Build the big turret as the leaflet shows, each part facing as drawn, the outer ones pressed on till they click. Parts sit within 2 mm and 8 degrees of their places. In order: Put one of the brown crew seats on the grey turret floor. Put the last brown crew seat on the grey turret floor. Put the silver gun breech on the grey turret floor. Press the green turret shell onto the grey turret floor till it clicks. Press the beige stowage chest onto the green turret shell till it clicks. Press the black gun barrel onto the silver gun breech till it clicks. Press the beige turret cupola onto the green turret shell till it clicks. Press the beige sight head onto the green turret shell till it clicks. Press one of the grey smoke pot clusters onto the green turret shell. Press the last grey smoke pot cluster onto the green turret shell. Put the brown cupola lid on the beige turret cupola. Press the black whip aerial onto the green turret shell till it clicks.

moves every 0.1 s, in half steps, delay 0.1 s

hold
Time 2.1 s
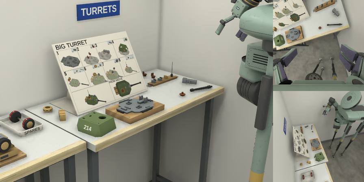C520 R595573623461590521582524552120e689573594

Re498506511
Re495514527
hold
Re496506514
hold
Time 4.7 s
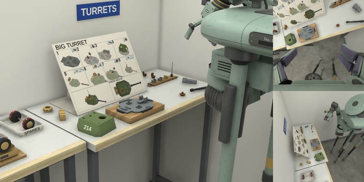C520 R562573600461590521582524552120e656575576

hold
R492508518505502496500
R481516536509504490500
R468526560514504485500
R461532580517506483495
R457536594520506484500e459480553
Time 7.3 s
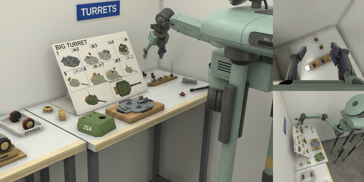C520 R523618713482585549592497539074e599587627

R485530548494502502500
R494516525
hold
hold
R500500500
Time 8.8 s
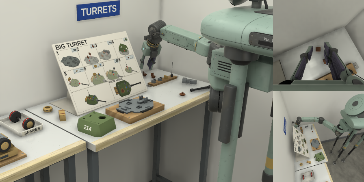C520 R516636723481587546592500538035e590596630

R500534500
R500518500
hold
hold
R500500500500500500478
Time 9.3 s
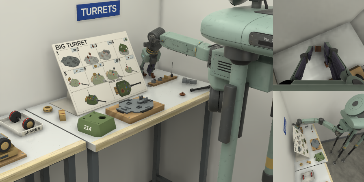C520 R516642723481587546592500538035e590599631

hold
hold
hold
hold
hold
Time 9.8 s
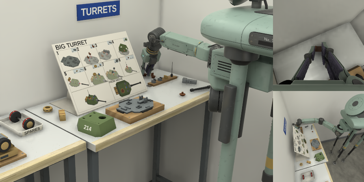C520 R516642723481587546592500538019e590599631

hold
R500500500500500500493
R500500500500500500504
hold
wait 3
R501476496502500499500
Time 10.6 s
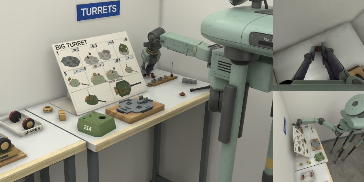C520 R516642723481587546592500538018e590599631

R504450486502498499500
R506428464504494499500
R510422443504492499500
R510426426502490499500
R508434414499490498500e553470481
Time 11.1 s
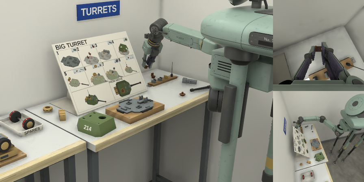C520 R518624710479585548590498544018e600590627

R506444402499490498500
R504454397499490498500
R502460391497490499500
R499466390497490499500
R494474388497490499500
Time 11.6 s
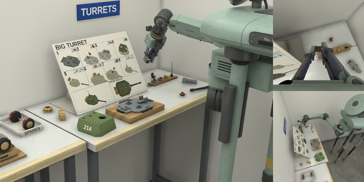C520 R518613686476585547586497550018e613583621

R492482388497490499500
R487488386496488499500
R486494388496488499500
R482500385496490499500
R481504386496490499500
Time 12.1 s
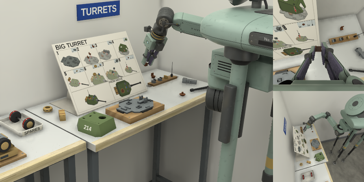C520 R514611657472586543581497558018e619579617

R476510390497490499500
R474516390498488501500
R469524390496488501500
R469530394496488501500
R466540399496490501500
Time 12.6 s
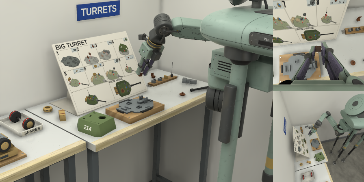C520 R507615629468586539576498566018e615576618

R463548403498490501500
R463554415498490501500
R467558427498488501500
R475552447498490501500
R482538468498494501500
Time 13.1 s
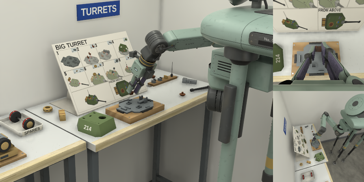C520 R499629609464586535569499572018e604575622

R491520486
hold
hold
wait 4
R501500502
hold
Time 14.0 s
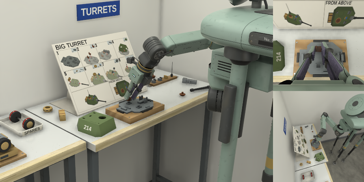C520 R497631607464587534569500573018e602576623

hold
hold
R502508499500498500500
R501516497
R502514499
hold
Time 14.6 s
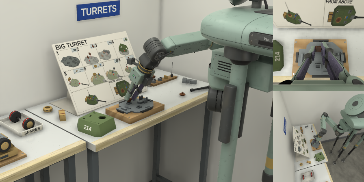C520 R498633607463587534568500573018e603577623

R501502502
R498504501
hold
R499504498
hold
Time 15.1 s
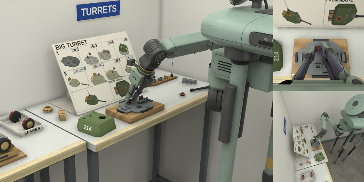C520 R498634607464587534568500573018e602577623

R502500499
hold
R501502502
R498506501
R498508501
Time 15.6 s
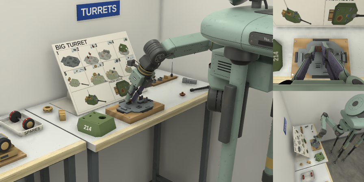C520 R498634607463587534568500573018e603577623

hold
hold
R500504500500500500510
R500504500500500500508
hold
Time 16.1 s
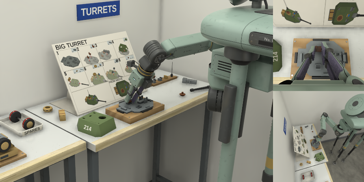C520 R498635607463586534568500573021e602578623

hold
hold
hold
R501480502
R504460505
R511446524502502499500
